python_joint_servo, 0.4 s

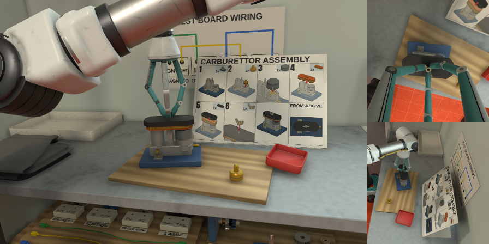R joints -17 113 30 113 -69 86 -42, 421 -332 150, 0 0 -100, -26 -96 0, 10, tips 0 -11 199, 12 4 200, -9 6 199. Torso joints 277. Base. Camera -323 -539 370, 93 21 -31, 20 -98 -6
arm.servo_j([-0.304, 1.977, 0.517, 1.974, -1.201, 1.502, -0.732])
arm.gripper.move(0.010)
arm.move_thumb(0.000, -0.011, 0.199)
arm.move_index(0.012, 0.004, 0.200)
arm.move_middle(-0.009, 0.006, 0.199)
torso.move(0.277)
base.move(0.000, 0.000, 0.000)

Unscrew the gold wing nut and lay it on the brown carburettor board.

arm.servo_j([-0.318, 1.967, 0.552, 1.965, -1.201, 1.530, -1.061])
arm.gripper.move(0.000)
arm.move_thumb(0.000, -0.009, 0.198)
arm.move_index(0.004, 0.002, 0.197)
arm.move_middle(-0.003, 0.005, 0.197)
